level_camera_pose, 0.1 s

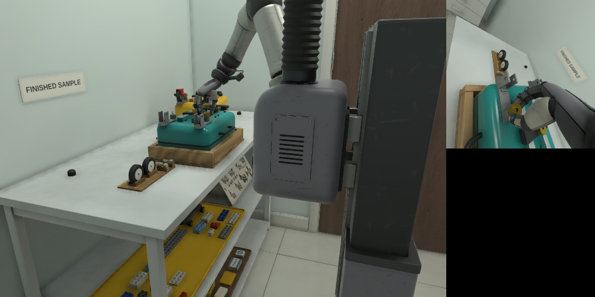R -60 228 1104, -1 100 0, -95 -1 -31, 17, tips 12 24 104, 20 53 104, 5 55 104, -8 36 46. Base. Camera 1153, 0 31 95, 100 1 0
R485557526499600500405499469017t500500500i500500500m500500500r500500500 B500500500

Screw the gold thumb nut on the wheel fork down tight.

R485557526499600500404499527002t504527489i498491497m500491496
